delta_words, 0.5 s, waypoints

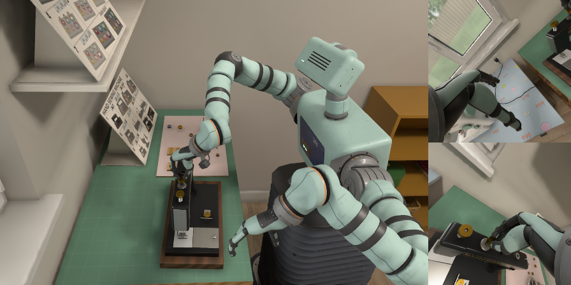R -76 693 773, 0 100 1, -94 0 34, 7, tips 12 30 104, 20 49 106, 5 49 105. L 108 623 472, 0 100 0, 98 0 18, 81, tips 13 10 103, 18 -89 104, 3 -90 105. Base. Camera 966, 2 59 81, 100 -3 0

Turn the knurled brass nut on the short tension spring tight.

R right 1 away 2 tipnear 1 ccw 64 tipright 1 open 1t501500500i500500500m500500500 L away 1 tipaway 0 B500500500
